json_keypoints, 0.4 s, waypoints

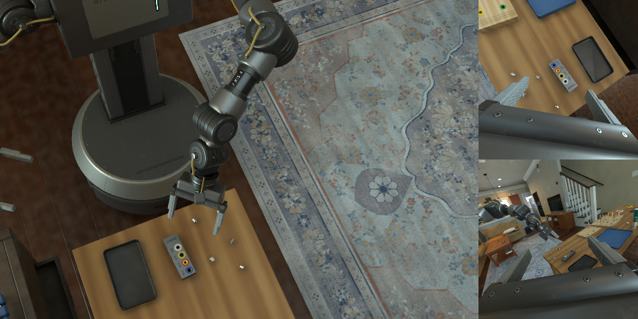R 499 -388 320, 57 82 -7, 82 -57 -5, 110. L 672 -37 143, 38 -37 -85, -69 -73 0, 110. Camera 1258 -211 1720, -40 20 -90, 39 92 3
{"right": {"points": [430.5, -486.0, 328.0, 445.7, -350.5, 322.8, 552.1, -425.0, 316.4]}, "left": {"points": [625.8, 6.8, 244.3, 627.3, -84.3, 142.7, 716.4, 10.0, 142.3]}}

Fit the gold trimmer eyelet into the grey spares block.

{"done": true}
